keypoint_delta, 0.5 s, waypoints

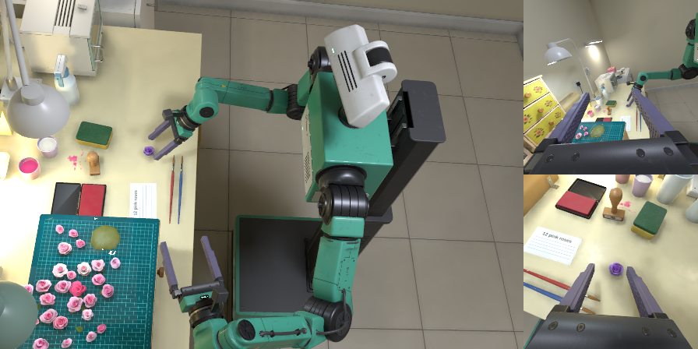R -99 1537 916, -61 77 -19, -30 0 96, 60. L 6 1177 466, -32 7 95, 93 23 30, 80. Camera 1589, 12 87 48, 99 -14 0

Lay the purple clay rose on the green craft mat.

R481531507497501515505501485 L499500500500500499500500499
